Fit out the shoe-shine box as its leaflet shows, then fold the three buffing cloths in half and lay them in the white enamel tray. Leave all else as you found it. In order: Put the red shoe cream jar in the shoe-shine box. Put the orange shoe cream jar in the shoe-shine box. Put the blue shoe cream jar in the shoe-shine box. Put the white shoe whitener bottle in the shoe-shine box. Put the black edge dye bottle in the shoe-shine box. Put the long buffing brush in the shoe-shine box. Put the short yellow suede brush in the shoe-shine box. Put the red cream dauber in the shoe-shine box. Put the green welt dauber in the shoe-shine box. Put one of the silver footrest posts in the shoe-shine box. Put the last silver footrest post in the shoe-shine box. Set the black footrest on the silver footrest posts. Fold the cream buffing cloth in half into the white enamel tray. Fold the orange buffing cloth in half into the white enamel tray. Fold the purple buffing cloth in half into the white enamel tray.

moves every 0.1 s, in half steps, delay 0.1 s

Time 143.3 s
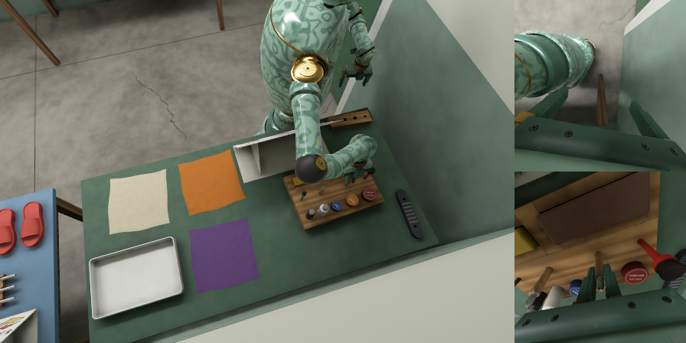C567 R593779354505597475597501523015e536693332 L614792489500600500600500506110e613749561

R499508502
R499506502
hold
R500500500500500500500
hold
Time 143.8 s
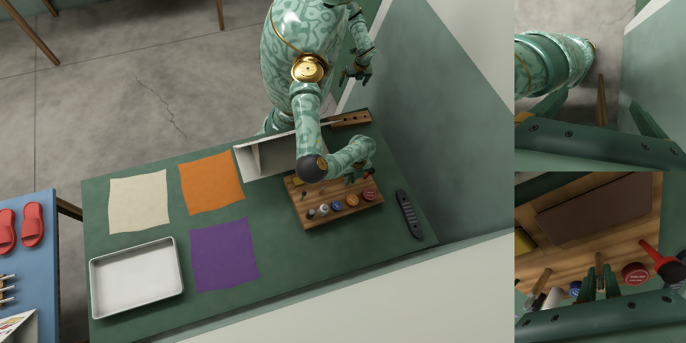C567 R593780354505596474597501523015e537693332 L614792489500600500600500506110e613749561

hold
hold
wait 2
R500500500500500500517
hold
hold
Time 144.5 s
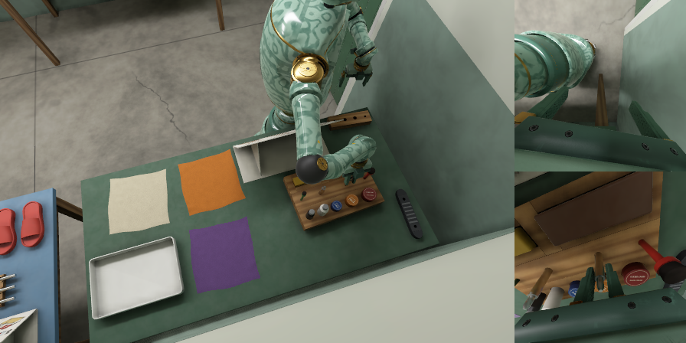C567 R593780354505596474597501523032e537694332 L614792489500600500600500506110e613749561

R499500502
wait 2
R500498500
R499482502
R499460504
R502438504
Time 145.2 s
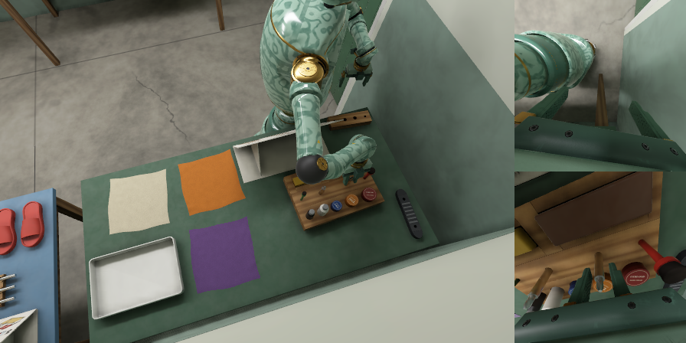C567 R593779354505596474597501523032e536693332 L614792489500600500600500506110e613749561

R506426502500500500505
R532440492
R558466477500500500506
R578488467
R586496463500500500505
